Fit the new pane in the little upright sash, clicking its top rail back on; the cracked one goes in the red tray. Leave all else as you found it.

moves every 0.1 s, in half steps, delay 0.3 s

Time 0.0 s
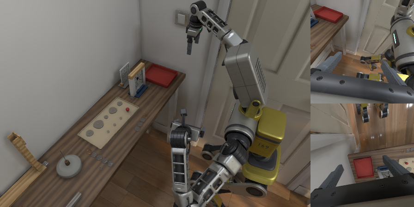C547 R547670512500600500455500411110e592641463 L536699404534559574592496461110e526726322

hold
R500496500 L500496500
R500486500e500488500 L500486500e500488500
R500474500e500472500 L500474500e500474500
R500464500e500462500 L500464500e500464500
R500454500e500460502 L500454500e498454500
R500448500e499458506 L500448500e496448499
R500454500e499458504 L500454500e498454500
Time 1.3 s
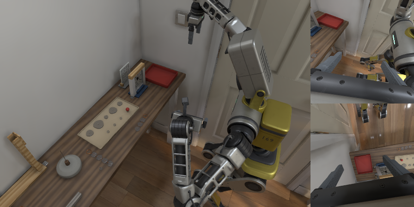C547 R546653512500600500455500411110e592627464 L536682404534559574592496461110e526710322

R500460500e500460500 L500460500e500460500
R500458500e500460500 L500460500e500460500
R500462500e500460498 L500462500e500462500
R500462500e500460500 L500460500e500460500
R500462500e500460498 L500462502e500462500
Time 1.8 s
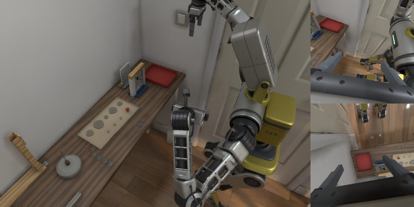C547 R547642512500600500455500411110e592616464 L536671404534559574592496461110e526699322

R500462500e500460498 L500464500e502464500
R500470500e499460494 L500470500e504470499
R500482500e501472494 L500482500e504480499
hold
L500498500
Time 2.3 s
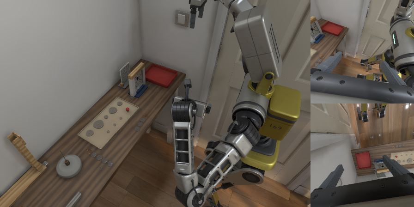C547 R546632512500600500455500411110e592605463 L536661404534559574592496461110e526688322

hold
hold
hold
R492502501498508500500e487506504 L491506503496498499495
R482506501494518501497e474512510 L481514505490494500481
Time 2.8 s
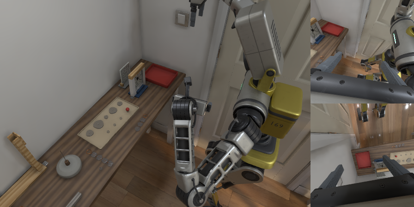C547 R546630512500600500455500411110e592602463 L536660404534559574592496461110e526686322

R463514502488532502500 L464528510479486503500
R451518502481546503500 L447540516473478504481
R439522504477556502500 L432554521469472505500
R431524503475562504496 L419564521464468506485
R426526504473566504500 L414568520468464509500
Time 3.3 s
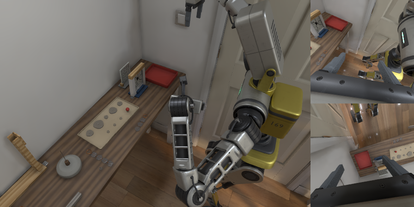C547 R541632512498600494440494420107e588604465 L530664405528567569595493468077e526683322

R428524504475566504497e478524549 L416568519472464512491
R428522504475566504500e483522544 L425562514478468511500
R426522506475566506500e482522536 L436552510484474510497
R424524508475568506500 L455538505489482506500
R424524508473568504495 L473522504493488503500
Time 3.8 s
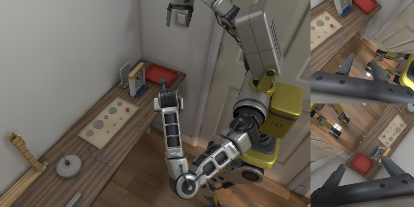C547 R522639513486596475407479471100e579611479 L508682411504586552600495500048e520681328

R426522508473566504500 L488510502
R425522510475566504500 L496502501
R425522510475566504500e476530498
R427522510475566504496
R431520511477560504500
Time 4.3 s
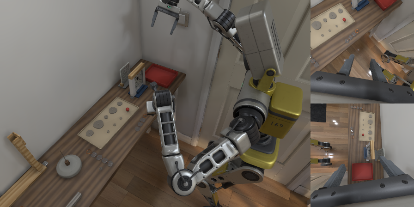C547 R501645515464587468410476537095e573618487 L499689412494589545599500513045e518682331

R441518511481552505500
R458514507486538502500
R475508504490524500500
R487502504496512501500
hold
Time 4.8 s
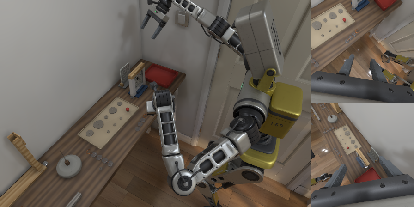C547 R483651518445580476444487582091e568626487 L499689412494589545599500513045e518682331

hold
hold
hold
Re497506495
Re491514494
Re487520492
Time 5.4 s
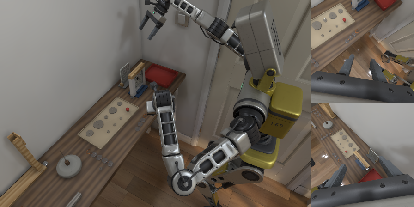C547 R481652518443579477451489586091e567627487 L499689412494589545599500513045e518682331

Re487522492
Re487522496
Re490522498
R500500500e490522500
Re490524500
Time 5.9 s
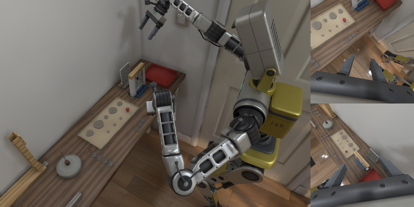C547 R481652518443579478451489586091e564631486 L499689412494589545599500513045e518682331

Re491524503
Re493524505
Re493524507
Re495522507 L500500500
Re496522510
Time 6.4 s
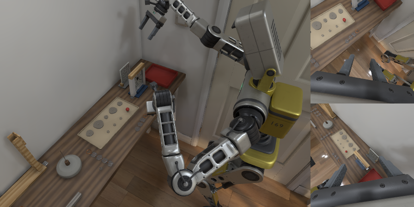C547 R481652518443579478451489586091e561637486 L499689412494589545599500513045e518682331

Re496522512
Re498522512
Re498522514
Re499520516
R500498500e501518516
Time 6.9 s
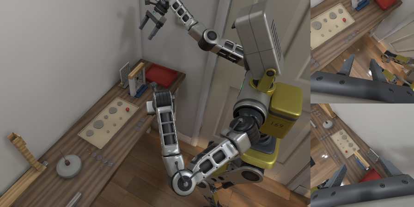C547 R481652518443579478451489586091e559643488 L499689412494589545599500513045e518682331

Re503518519
Re503516519
Re505516521
Re505514521
hold
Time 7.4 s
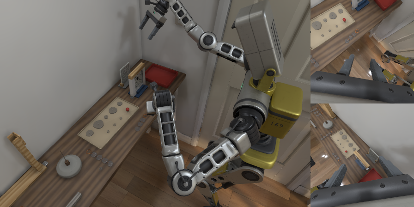C547 R481652518443579478451489586091e559648493 L499689412494589545599500513045e518682331

hold
hold
R502506488502496502500
R506516475501492504496
R510530451501484508500e479572466
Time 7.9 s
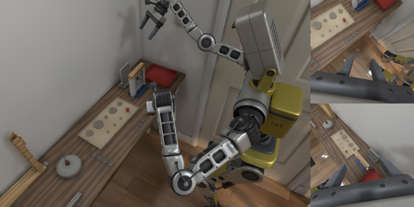C547 R481652518443579478451489586091e560651497 L499689412494589545599500513045e518682331

R515542434502478511497e482592465 Le500502500
R516548426504474511500e496602487
R519550420506470511496e512602516
R523560413507466507500e519594521
R526568403508460501495e521582508
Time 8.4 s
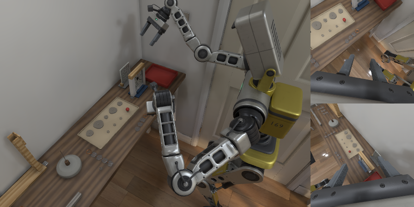C547 R483658509441576472443485581084e556665490 L499689412494589545599500513045e518683331

R527572399511456498500e519564505
R526574401513452492496e517546507
R527574409515450484500e510520512
R526572417516448476496e504496515
R523564433515452472500e496476513
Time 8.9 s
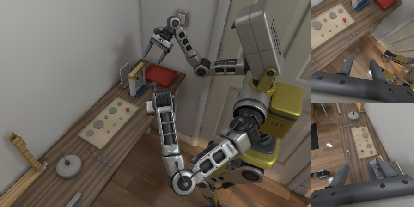C547 R490674484449576460420476556075e560689492 L499689412494589545599500513045e518683331

R520554451511458469500e490462509
R514538466509468473500e490460500
R509524481505480483500e490470498
R505512493504490490500e496482501
R500504498501496496500
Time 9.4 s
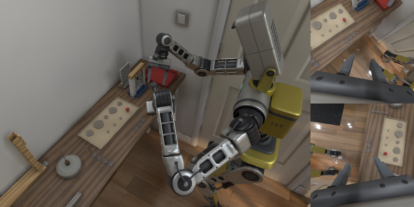C547 R497692463487589456401491512067e561688495 L499689412494589545599500513045e518683331

hold
hold
hold
B500500505
B500500517
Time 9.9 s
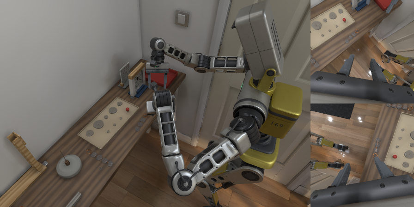C547 R498696460499591458400500501067e559683494 L499689412494589545599500513045e518683331

R500500500 B500500532
R500500498 L501500496 B500500547
B500500559
R500500498 B500500566
R498500498 B500500569
B500500568
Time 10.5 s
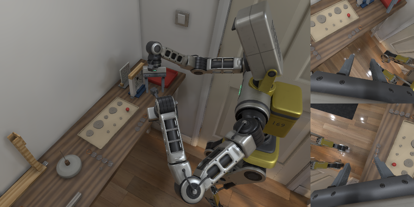C547 R494696450503591458400500493067e552683489 L500689401490589545598500522045e526683322

B500500562
L500500500 B500500553
B500500540
R502500502 B500500525
L498500502 B501500510
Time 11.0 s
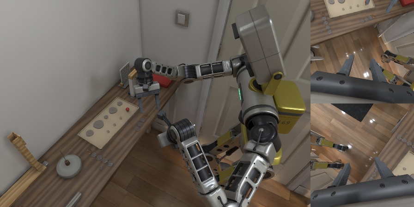C547 R489696418513591460405500468067e536683471 L507689373479589541589500546045e552683303

R499500504 L497500504 B508500501
B520500498
B533500499
B544500500
L498502500 B553500500
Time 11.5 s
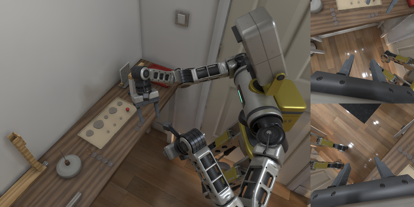C547 R489695408516591461408499460067e530683465 L510689364476589539585500553045e561683299

B559500499
B562500499
B562500499
B560500499
B554500499
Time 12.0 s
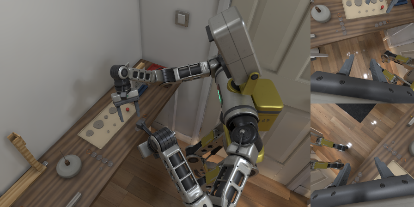C547 R464695410516591461408499460067e506683466 L485689366476589539585500553045e536683300

B546500500
B535500500
B523500500
B510500499
B502500496
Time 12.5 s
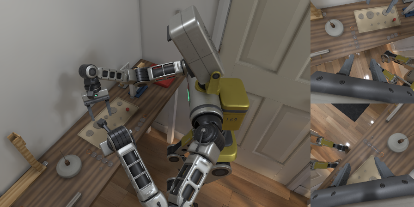C547 R432696411517591461408500461067e475683467 L453689367477589539585499552045e504683301

B499500488
B499500478
B500500467
R499500504 L500500502 B501500457
B501500449
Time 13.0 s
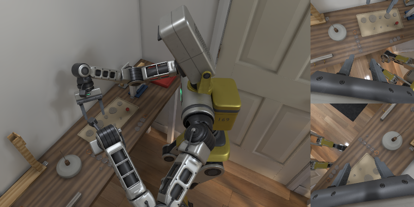C547 R427695413516591461408500462067e469683469 L447689369477589539586500551045e496683302

B500500442
B500500435
B500500429
R500500502 L500500502 B500500425
B500500423
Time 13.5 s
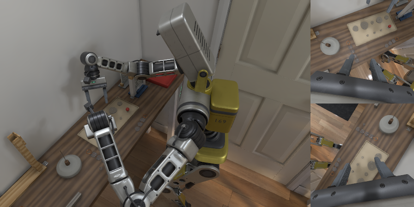C547 R427696435509591459402500478067e479683482 L440689388484589543593500536045e477683313

B500500421
B500500421
B500500422
B500500425
B500500429
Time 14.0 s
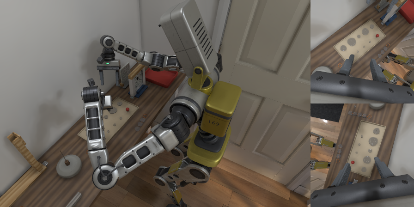C547 R438695470497591458400500507067e501683500 L436689421497589545600500508045e450683339

B500500434
B500500440
B500500448
B500500457
R498500498 B500500466
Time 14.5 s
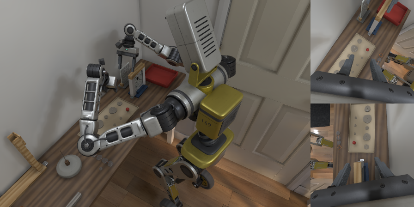C547 R456695499485590460406500534067e525683511 L441689453510589544598500480045e432683370

B500500475
L498500498 B500500485
R498500498
hold
hold
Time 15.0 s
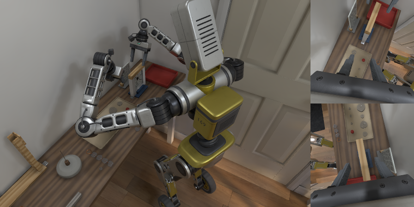C547 R470696513479590463412500548067e540683514 L448689469516589542594500465045e426683389

hold
R498510498500500500497
R497520495500500500493e508508503
R495536493e514510511
R493550491e516512513
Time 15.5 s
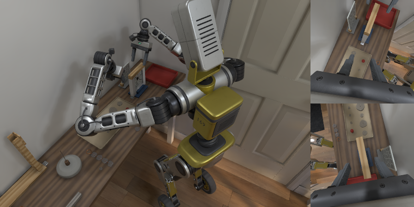C547 R470696513479591463413500549067e541683514 L448689470517589542593500464045e426683390

R492554487e513516508
R490550484500498500500e512514504
R490544484e506516499
R492538487500500500497
R494528489500502500497
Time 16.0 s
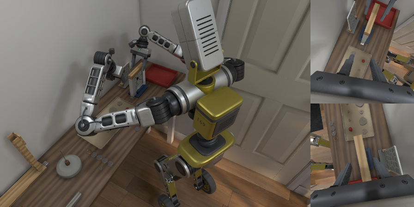C547 R469706511479591463413500549060e544686516 L448689470517589542593500464045e426683390

R497516493
R499506496
hold
hold
R500500500500498500460
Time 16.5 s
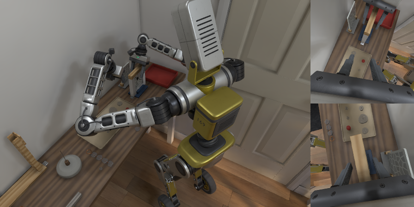C547 R467715508479591463413500549057e545690515 L448689470517589542593500464045e426683390

R500500500500498500460
R500500500498500500471
R505500497
hold
hold
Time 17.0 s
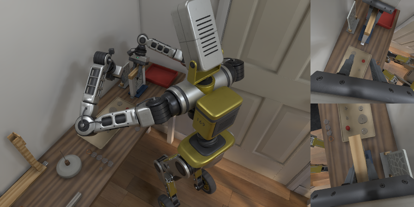C547 R466715508479591463413499549023e544690515 L448689470517589542593499464045e426683390

R505496497
R504490499
R504476499
R502460500
R502446502
R501440508500502498500e495458507
R502434523502510500500e503446519
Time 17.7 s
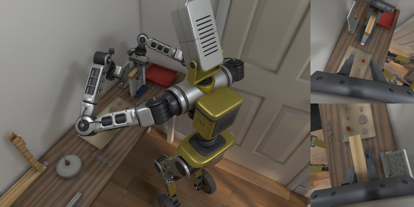C547 R466714508479591463413500549024e544690515 L448689470517589542593500464045e426683390

R506436539502518500500e511450520 L502500500
R509444556500526502500 L505502509
R513450571500532502500 L509506520500502500500
R513456579502536502500 L516510537498504500500
R515456582502536502500 L526516553498506502497
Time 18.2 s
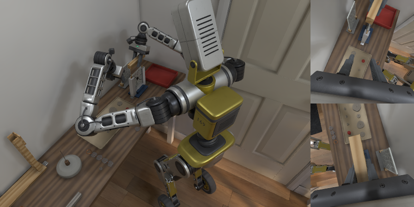C547 R467697512477591465416499555023e544678518 L449689470517589542593500464045e426683390

R515458582502536502500 L533522570500508502500
R513456579502536502500 L539526583500510502500
R511448569503532505500 L542526590498510502500
R509438556507526507500 L540526588498508502500
R506432536509516510500 L536522575500508502500
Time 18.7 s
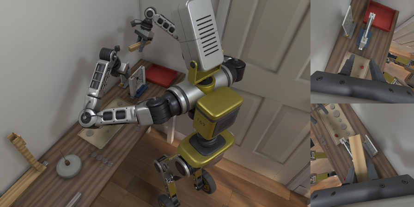C547 R471685533465590475439498579023e549669522 L454693482518590541592500460042e427686403

R503434519509508510500 L529518559500506500500
R501450508507504507500 L519512542500504500500
R500468502506502503500 L512506526
R498484500 L504502511
L500502502
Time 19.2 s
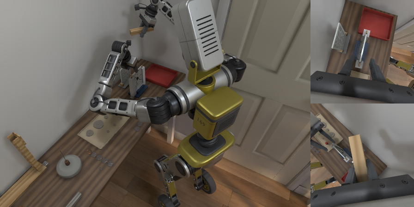C547 R473668546455588488456490589023e551658523 L464699503520591537588500452042e433687425

hold
L500500500500502500500
hold
hold
L502512500500500500494
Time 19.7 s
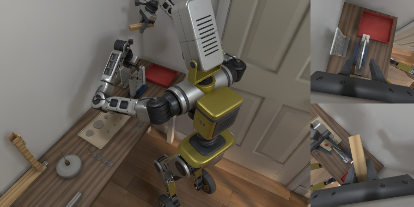C547 R473664547454588491457487589023e550656523 L465700507520591537588500452042e434687428

L503528505500500500488
L503546509
L506556513
L510556516
L509550518
